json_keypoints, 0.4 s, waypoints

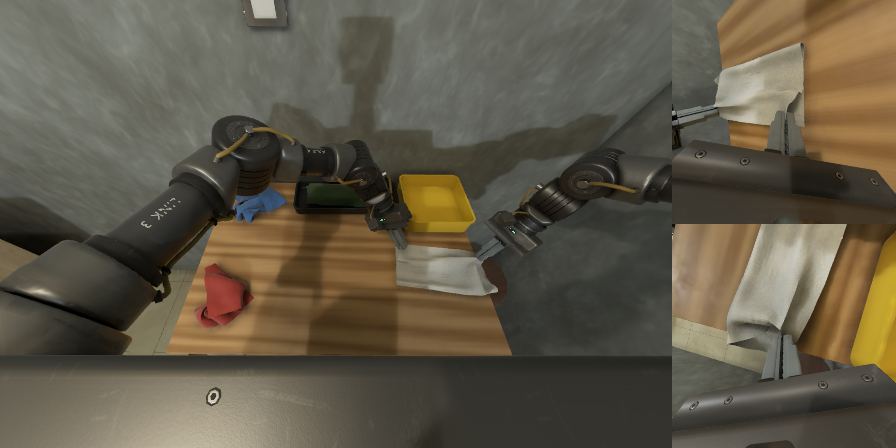R 412 -401 38, -19 39 -90, 90 44 0, 2. L 445 -185 40, -43 -50 -75, 31 70 -64, 2. Base. Head 0 55. Camera 122 0 603, 57 0 -82, 0 -100 0
{"right": {"points": [434.6, -447.5, 146.7, 402.3, -406.0, 38.2, 421.8, -396.3, 38.3]}, "left": {"points": [496.5, -125.2, 130.3, 448.5, -177.8, 33.1, 441.7, -193.1, 47.3]}, "base": [0.0, 0.0, 0.000], "head": [0.001, 0.961]}

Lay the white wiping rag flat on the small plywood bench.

{"right": {"points": [438.3, -449.1, 133.1, 405.7, -407.8, 24.6, 426.1, -397.7, 24.7]}, "left": {"points": [498.3, -129.4, 120.4, 453.2, -177.8, 19.6, 445.5, -194.8, 33.9]}, "base": [0.2, 0.0, 0.000]}
